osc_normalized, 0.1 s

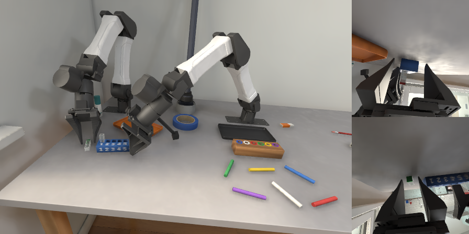R 350 -331 14, 61 22 -76, -35 94 0, 37. L 355 -171 13, 13 -67 -73, 98 19 -1, 75. Camera 826 -30 361, -90 -2 -44, -5 100 7

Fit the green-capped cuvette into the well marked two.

[0.004, -0.001, 0.000, -0.003, -0.005, -0.002, 0.73, 0.003, -0.002, -0.001, 0.000, 0.000, 0.000, -0.06]
